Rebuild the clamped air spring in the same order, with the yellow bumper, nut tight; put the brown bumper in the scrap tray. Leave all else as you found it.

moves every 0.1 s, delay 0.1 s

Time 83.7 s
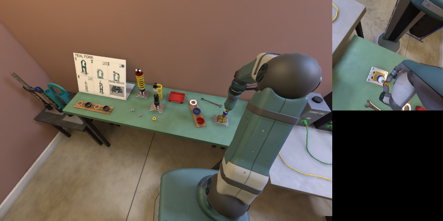C553 R598654380535580549454560435004t518533606i519559606m507545563e563544308

R500500500500500500500
hold
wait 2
Rt500508495i501495499
R500501501t500503498i500498500
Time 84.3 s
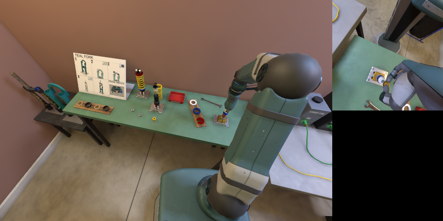C553 R598654380535580549454560435004t518533607i519559607m507545563e563543308

Rt500499500i500501500
R501501501t500497500i500503500
Rt500495501i500504500
Rt500497500
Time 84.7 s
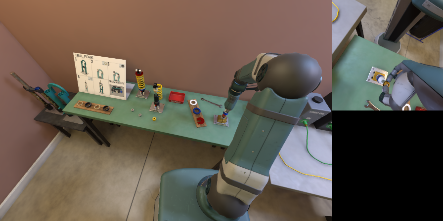C553 R598654380535580549454560435008t518530607i519562607m507545563e564544308

R500500500500501500500i499502500
R500500501500511500500m500499503
R499500501500524500500i500501501m500499506
R499500502500537500500i500501501m500500507
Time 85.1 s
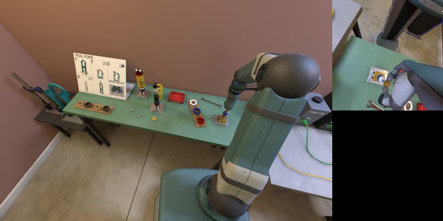C553 R599654380543580542443560444010t518529607i518564607m507544566e563544309

R500500503500547500500m500500506
R500501503500552500500m499500505
R501500503500554500500m499500504
R502500502500556500500
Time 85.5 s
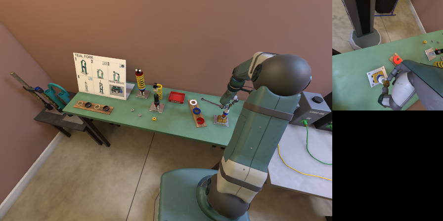C553 R599655380560580502420560497010t518529607i518564608m506544573e564547313

R502500502500557500500
R502500501500556500500
R503500501500557500500t499500500
R503500500500558500500
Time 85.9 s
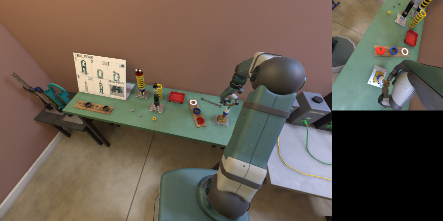C553 R600655378541580456446560558010t518529607i518564608m506544574e567551316

R503500499500558500500
R503500499501558500500
R503500499501558500500
R502500498500558500500
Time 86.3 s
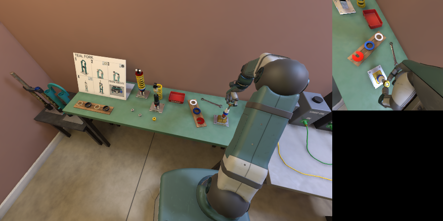C553 R599655378493580440510560579010t517529607i518564608m506544574e570552316

R501500498500558500500
R501500498500558500500
R501499497500557500500
R500499497500556500500
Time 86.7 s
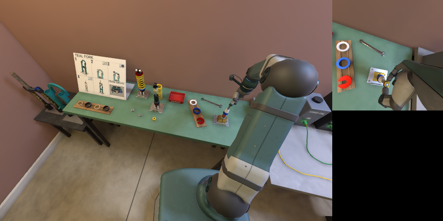C553 R598655377450580466566560544010t517529607i518564608m506544574e571549312

R499500497500555500500
R499500498500555500500
R498500498500554500500
R498500498500553500500
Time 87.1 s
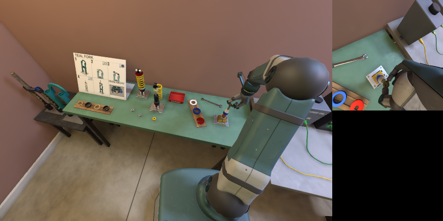C553 R597654378441580513578560482010t517529607i518564608m506544574e570545308

R498500498500553500500
R498500499500553500500
R497500500500552500500
R497500501500551500500
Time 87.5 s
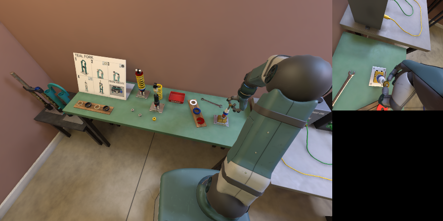C553 R597655379468580551542560432010t517529607i518564608m506544574e567543306

R497500501500550500500
R498500500500545500500
R499500500500536500500
R500500501500521500500
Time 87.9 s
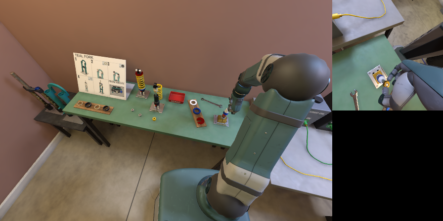C553 R598654380506580560492561421010t517529607i518564608m506544574e564543306

R500500501500508500500
hold
hold
Rt500505500i500495500
hold
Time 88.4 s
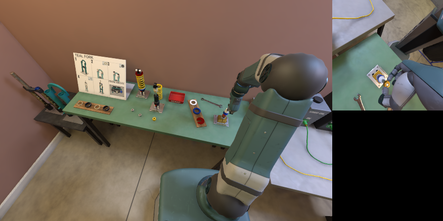C553 R598654380510579560487561422010t517529607i518564608m506544574e564543307

Ri500495500
Rt500501500i500501500
Rt501500498i501497498
Rt501503497i501494497m500500497
Rt501506496i502491495
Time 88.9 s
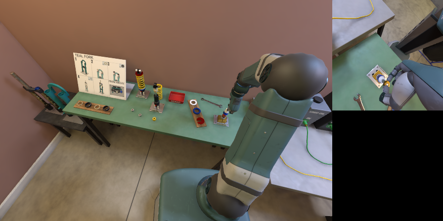C553 R598655380510580560487561422004t518533605i518561607m506544573e564543307

Ri501492496m500500497
Rt500507497i501492497m501500497
Rm501500497
R501500501499495500500m500500497
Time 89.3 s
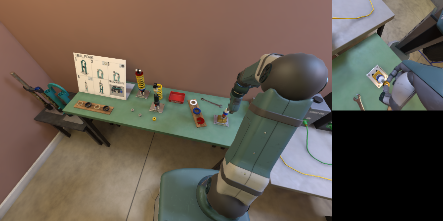C553 R598654380510580560487561422003t518533606i518559606m507544569e564543307

R501501500499484500500m500500497
R502501500500471500500
R503501500500458500500t500508496m500500497
R503501501500451500500
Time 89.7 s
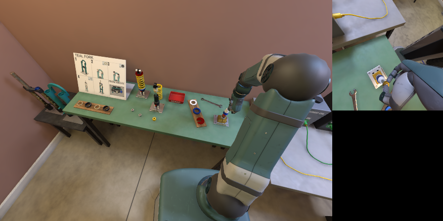C553 R597654379486580558518560422003t518533606i518559607m507544565e566543306

R503501501500449500500
R503501502500448500500m500501498
R502501502500447500500
R502501502500447500500
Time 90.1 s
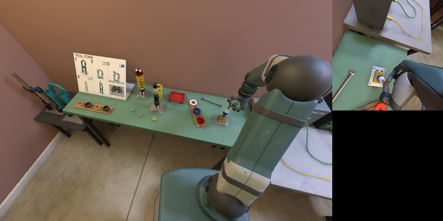C553 R597654379449580532567560457004t518533606i518559607m506545563e568544307

R501501502500447500500
R501501503500446500500
R500501503500445500500
R499501503501444500500
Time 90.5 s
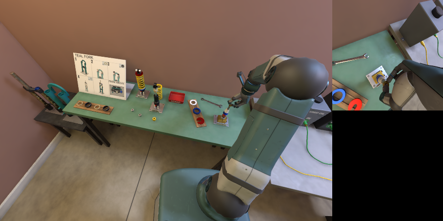C553 R598654378441580486578560518004t518533606i518559607m506545562e571548311

R499501503501443500500
R498501502500443500500
R498501502500442500500
R497501501500443500500
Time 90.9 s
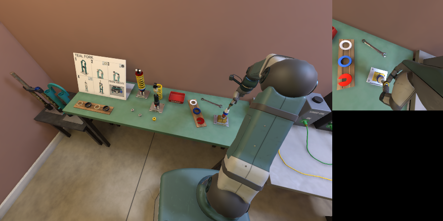C553 R599654378472580447537560571004t518533606i518559607m506545562e571551314

R497501501500442500500
R497501500500441500500
R497501499500441500500
R497501498500442500500
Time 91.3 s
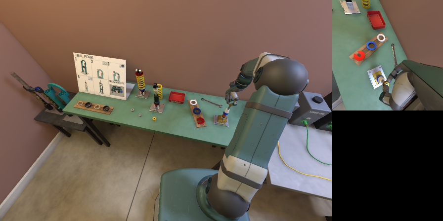C553 R600654378523580444470560574004t518533606i518559607m506545562e569551316

R497501498500442500500
R498501497499443500500
R499501497499443500500
R499501497500444500500
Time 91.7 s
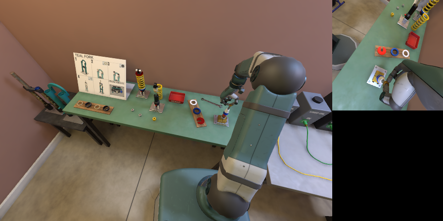C553 R600654379557580481424560526004t518533606i518559607m506545562e566549315

R500501497500445500500t500508495i501494498
R501501497500445500500
R501501497500446500500
R502501497499449500500
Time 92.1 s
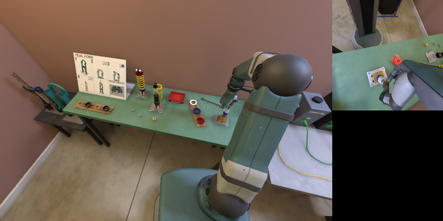C553 R599654380553580529430561463004t518533606i518559606m506545562e564545311

R502501498499458500500
R502501499500470500500
R502501500500485500500
hold
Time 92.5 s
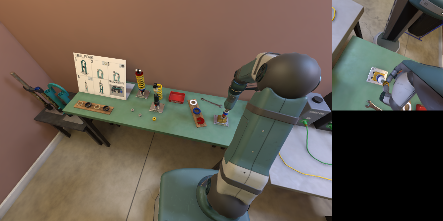C553 R598654380535580549454560435004t518533606i518559606m506545562e563544308

hold
R500500500500500500500
hold
hold
hold
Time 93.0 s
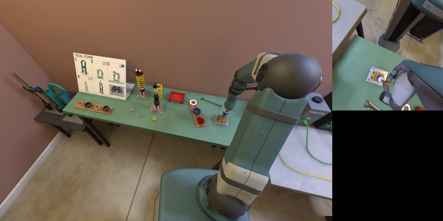C553 R598654380535580549454560435004t518533606i518559607m506545562e563543308

Rt501508496i501494499
R501501501t500504498i500497500
Rt500499500i500500499
R502501501500501500500t500497501i500502500
Rt500496501i500504500
Rt500497500
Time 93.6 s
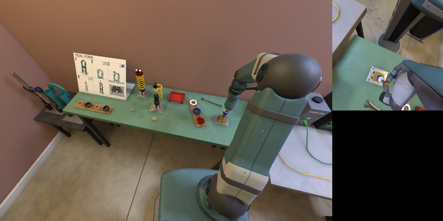C553 R598654380535580549453560435006t518532607i518560606m506545562e564544308

hold
hold
hold
R499500500500508500500
R499500501500521500500
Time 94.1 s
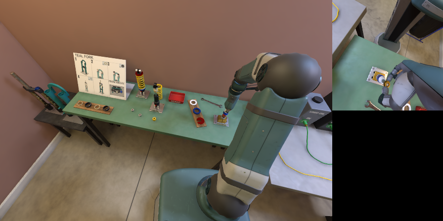C553 R599654380536580548452560436010t518529607i518563607m506545562e563544309

R500500502500535500500m500499505
R500500503500545500500i499501501m500498507
R500501503500551500500m500498508
R501500503500554500500m500500506
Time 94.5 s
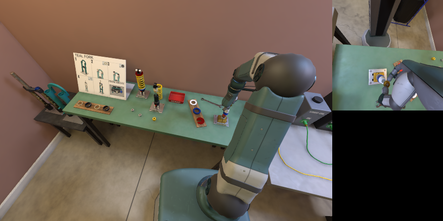C553 R599654380556580522426560471009t518529607i518563607m506543568e564546312

R501500502500556500500i500501500m500501504
R502500502500557500500m500501503
R503500501500557500500
R503500501501557500500
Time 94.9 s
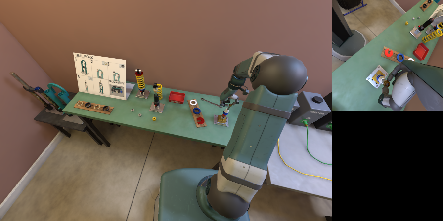C553 R600654379554580473428560535010t518529607i518565608m507543573e566550316

R503500501501558500500
R503500500500558500500
R503500499500558500500
R502500498500558500500
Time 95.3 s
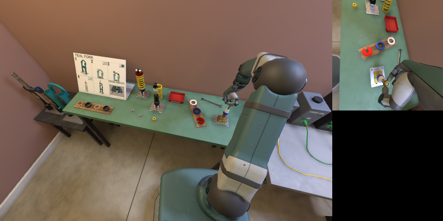C553 R599654378515580441481560577010t518529607i518565608m507544574e570552316

R502500498500558500500
R502500498500558500500
R501500498500557500500
R500499497501557500500
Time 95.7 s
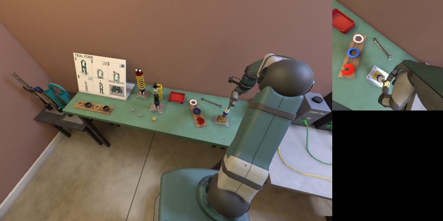C553 R598654377465580451546560565010t518529607i518565608m507544574e571550313

R500499497501557500500
R500500497500556500500
R499500498500555500500
R498500498500554500500
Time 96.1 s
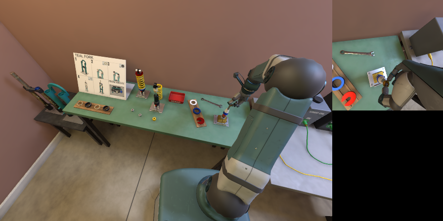C553 R597654378440580493579560509010t518529607i518565608m507544574e570546309

R498500498500554500500
R498500498500553500500
R498500499500547500500
R498500500500538500500
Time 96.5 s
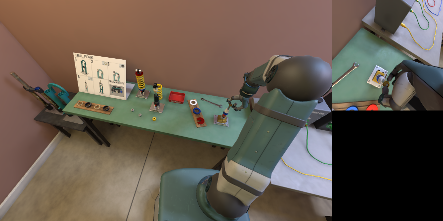C553 R597654379453580538562560450010t518529607i518565608m507544574e567543306

R499500500500525500500
R500500500500511500500
hold
hold
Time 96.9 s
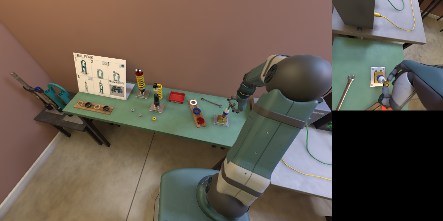C553 R597654379467580551544560434010t518529607i518565608m507544574e567543306

Rt500505500i501495500
hold
Ri501495500
Rt500498500i500498500
Rt500501498i500497498m500500499
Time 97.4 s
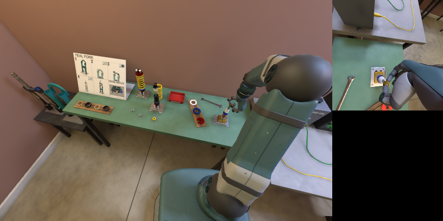C553 R597654379467580550544560434005t518532606i518560608m507544574e567543306

Rt500502498m500500498
Rt500504498i500496498m500500497
Rt500502499m500500497
R500500500500497500500t500503499m500500497
R500500501499486500500i501495499m500500497
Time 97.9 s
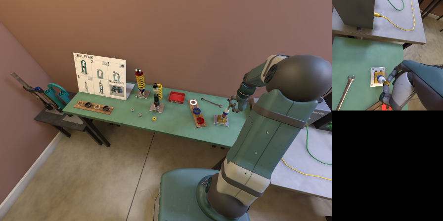C553 R597654379466580550546560435004t518533606i518559607m507544570e567543306

R501500501499473500500t500504498m500500497
R502500501500460500500t500505498i501494498m500500497
R501501502500451500500t500506497
R501501502500448500500i501493497m500501498
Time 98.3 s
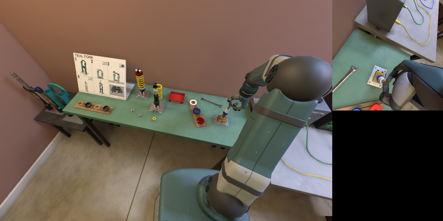C553 R597654379445580524573560467004t518533606i518559607m507544567e569545307

R501501502500446500500t500507497m500501498
R500501502500445500500t500508496m500501498
R499501502500444500500
R499501502500443500500
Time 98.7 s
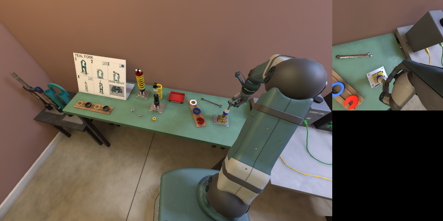C553 R598654378444580477574560531004t518533606i518559607m507545564e571548311

R498501502500443500500
R498501501500443500500i501492497m500500499
R498501501500445500500
R498501500500452500500
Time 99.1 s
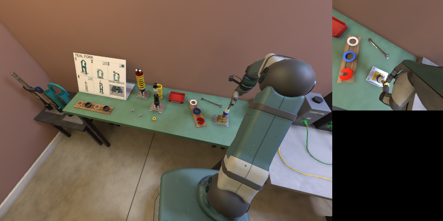C553 R599654378480580443526560575004t518533607i518558607m507545563e571551315

R498501499500464500500
R499501499500480500500
R500501498
hold
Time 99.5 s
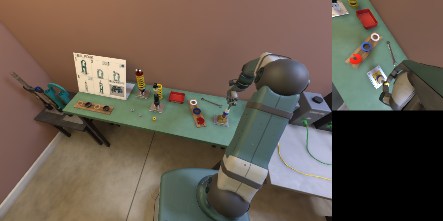C553 R599654378501580440499560580004t518533607i518558607m507545563e570552316

hold
R500500500500500500500
hold
hold
hold
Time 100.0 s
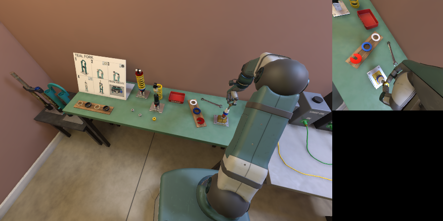C553 R599654378501580440498560580004t518533607i518558607m507545563e570552316

R500500500500500500500
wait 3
Ri501494497m500500499
R501500499t500504498i500497499
R501501498500501500500t500499500i500501500m500500501
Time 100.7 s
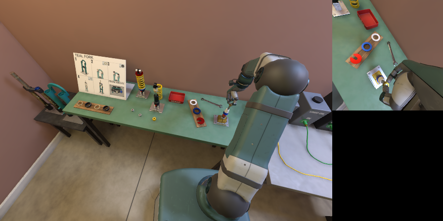C553 R599654378501580440498560580004t518533607i518558607m507545563e570552316

R501501497t500497501i500502500m500500501
Rt500495501i499505500
Rt500493500i499509501m500499503
Rt500496499i499509501m500499507
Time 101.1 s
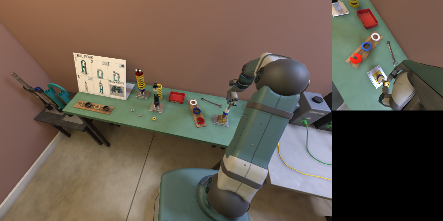C553 R599654378501580440499560580011t518528607i518564607m507545564e570552316

Ri499505500m500499507
Ri500501500m500500506
R500495500502501499500i500499500m500500504
R500489500504503498500
